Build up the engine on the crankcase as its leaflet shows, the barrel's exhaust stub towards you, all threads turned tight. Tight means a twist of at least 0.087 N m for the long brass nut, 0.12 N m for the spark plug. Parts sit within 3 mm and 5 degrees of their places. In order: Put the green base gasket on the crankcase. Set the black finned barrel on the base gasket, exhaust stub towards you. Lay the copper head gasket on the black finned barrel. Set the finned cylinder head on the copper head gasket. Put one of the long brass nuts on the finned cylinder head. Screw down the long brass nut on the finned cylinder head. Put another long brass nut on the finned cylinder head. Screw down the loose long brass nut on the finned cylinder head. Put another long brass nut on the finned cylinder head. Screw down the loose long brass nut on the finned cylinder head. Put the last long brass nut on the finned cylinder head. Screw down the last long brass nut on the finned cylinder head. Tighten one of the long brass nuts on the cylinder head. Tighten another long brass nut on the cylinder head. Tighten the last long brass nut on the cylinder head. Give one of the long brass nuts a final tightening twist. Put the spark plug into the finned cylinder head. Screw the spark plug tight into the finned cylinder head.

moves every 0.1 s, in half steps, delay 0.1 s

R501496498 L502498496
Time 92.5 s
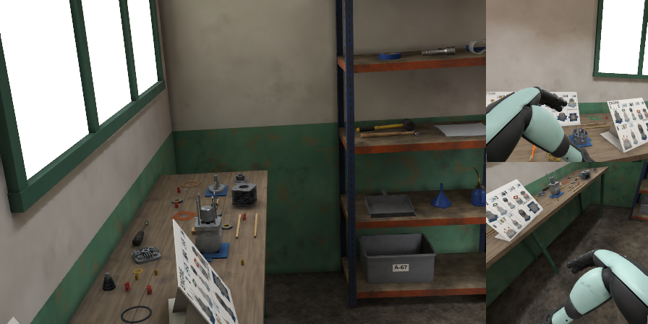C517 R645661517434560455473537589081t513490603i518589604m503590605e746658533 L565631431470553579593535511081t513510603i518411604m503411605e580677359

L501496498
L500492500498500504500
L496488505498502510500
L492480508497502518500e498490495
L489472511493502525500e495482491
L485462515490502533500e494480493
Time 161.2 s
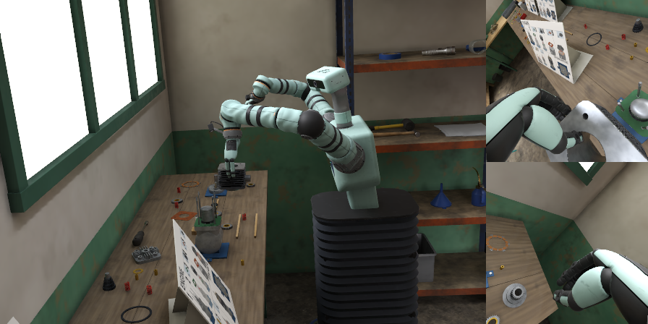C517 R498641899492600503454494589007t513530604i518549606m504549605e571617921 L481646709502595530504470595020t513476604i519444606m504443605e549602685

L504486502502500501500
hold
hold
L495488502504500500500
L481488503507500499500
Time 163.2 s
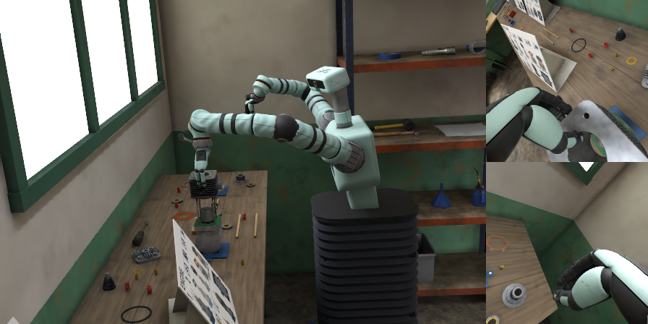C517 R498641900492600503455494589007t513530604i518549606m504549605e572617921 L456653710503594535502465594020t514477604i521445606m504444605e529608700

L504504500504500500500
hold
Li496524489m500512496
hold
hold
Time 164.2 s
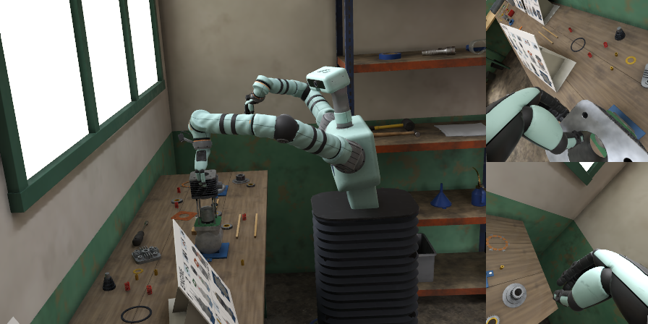C517 R498641899492600503454494589007t513530604i518549606m504549605e571617921 L456653710504593535502464593020t514477604i515445605m504444605e529608700

L506476501
hold
hold
L506486501t500466483m500511496
hold
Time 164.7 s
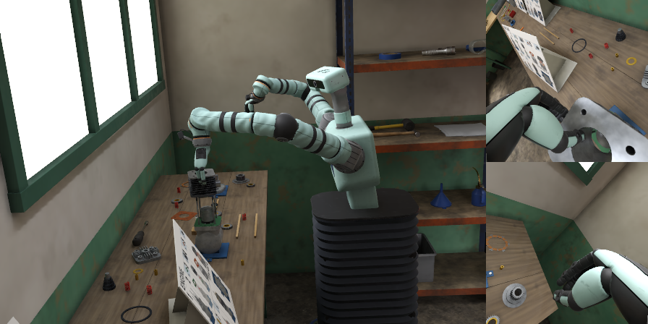C517 R498641899492600503455494589007t513530604i518549606m504549605e572617921 L456651710504594535501465594020t517476604i514444605m504444605e529607701

hold
Lt499466483i502526489
L507486503506500502500
L509486504
hold
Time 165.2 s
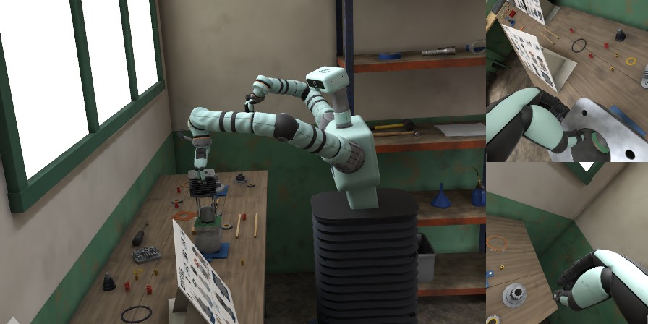C517 R498641899492600503454494589007t513530604i518549606m504549605e572617921 L456651710503593536501464593020t515477604i518444605m504444605e529607701

Lt501466483i497524490m500513495
hold
L506488502
L506488501503500499500t504466483i499526489
L504490500501498494500
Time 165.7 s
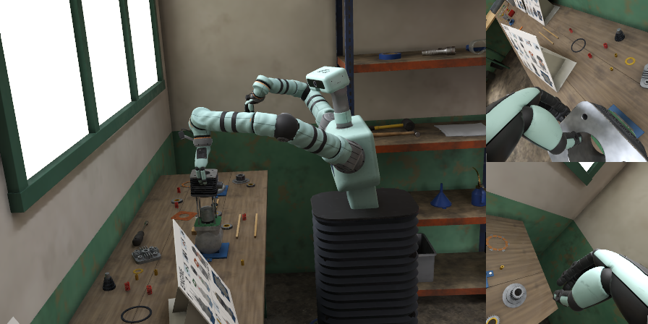C517 R498641899492600503455494589007t513530604i518549606m504549605e572617921 L456651710503593536502464593020t512476604i517444605m503443606e529607700

L503490499499496491500
L504494500501496494500
L504498500502498496500
L506498501
L506498501
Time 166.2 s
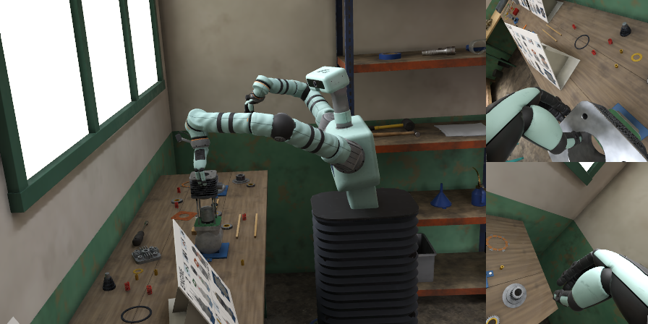C517 R498641900492600503454494589007t513530604i518549606m504549605e572617921 L456652710508594534497466594020t512476604i518444606m503443606e527608704

L506500502
L507500503
hold
L506486501
hold
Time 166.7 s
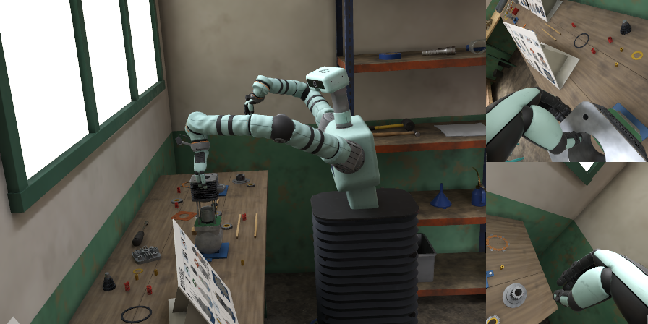C517 R498641899492600503454494589007t513530604i518549606m504549605e572617921 L456655710508594534498467594020t512476604i518444606m503442606e527608703

hold
hold
L506496501
L506504501504498500500
L506514501
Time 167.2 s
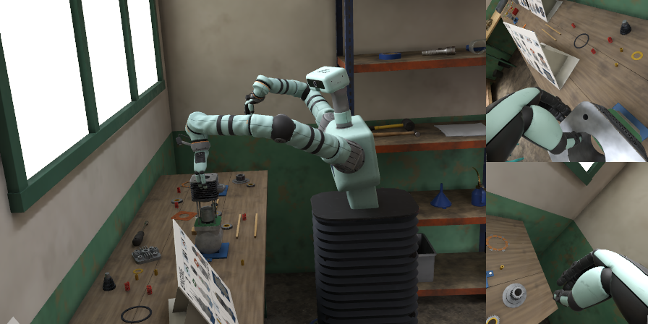C517 R498641899492600503455494589007t513530604i518549606m504549605e572617921 L456655710508594533498467594020t512476604i518444606m503442606e527609703

L506520502
L506520502
L506516502
L506518502
L507524503t505466484m500515494
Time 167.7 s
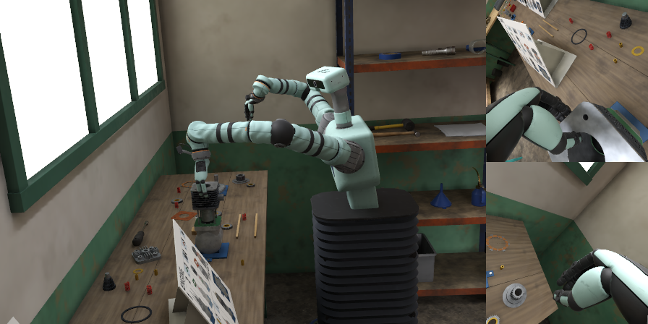C517 R498641899492600503454494589007t513530604i518549606m504549605e572617921 L456663710508594534497466594020t511476604i518444606m503442606e526612701

L506528502
L506528502
L506522502
L506514502
L506508502
